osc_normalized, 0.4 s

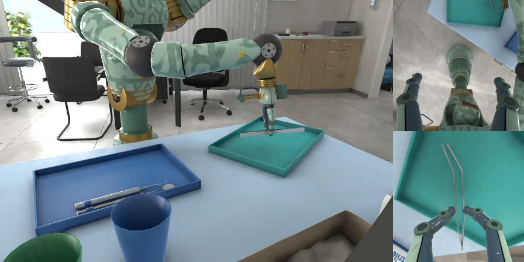R 534 -69 951, 16 0 -99, -62 78 -10, 7, tips 0 -9 96, 0 10 97. L 336 39 1241, 0 0 -100, 0 -100 0, 83, tips 0 50 96, 0 -49 97. Camera 755 -636 1185, -55 74 -37, 80 60 1

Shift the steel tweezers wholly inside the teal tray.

[0.021, 0.038, -0.008, -0.035, -0.014, 0.437, 1.00, 0.000, 0.000, 0.000, 0.000, 0.000, 0.000, 0.000, 0.000, 0.000, 0.000, 0.000, 0.000, -1.00, 0.000, 0.000, 0.000, 0.000, 0.000, 0.000]
